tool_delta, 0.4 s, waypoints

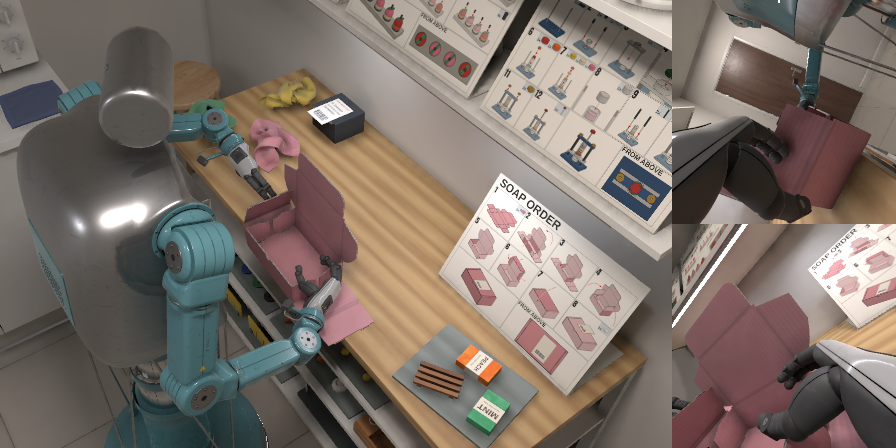R -28 1295 1118, -39 9 92, 91 -12 40, 46, tips 19 17 124, 21 78 125, 6 78 125. L -150 1266 1331, 57 79 -23, -32 48 82, 56, tips 15 -11 125, 21 -82 126, 4 -82 125. Base. Camera 2170, 2 72 70, 100 -2 0

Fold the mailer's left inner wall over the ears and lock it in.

R494500500500500501501t497499500i500500500m498500500 L499465559492500503503t500501500i501498500m500499500 B500500500
